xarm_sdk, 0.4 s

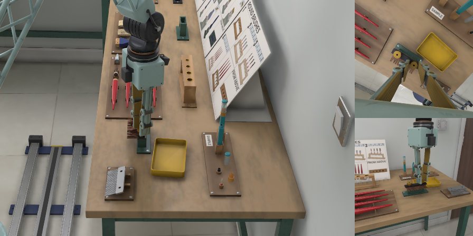R 547 -445 89, 0 0 -100, -91 -41 0, 34. Base. Camera -917 -412 1136, 82 -8 -57, -6 -100 5
arm.set_servo_cartesian([546.5, -444.8, 89.0, -179.9, 0.2, -65.8])
arm.set_gripper_position(163)
base.move(0.0, 0.0, 0.0)

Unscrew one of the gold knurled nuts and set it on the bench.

arm.set_servo_cartesian([546.5, -444.9, 89.5, -179.9, 0.2, -104.2])
